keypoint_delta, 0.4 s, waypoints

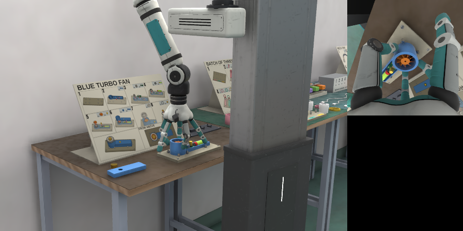R 20 466 1491, 0 100 0, -50 0 87, 61, tips 0 -37 146, 92 -30 144, 23 32 146, -23 32 146, -96 -31 142. Base. Camera 518, 0 24 97, 100 -1 0

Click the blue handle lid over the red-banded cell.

R498473497507500488492500514t500490501i514495491m505507500r495506500l489497492 B500500500
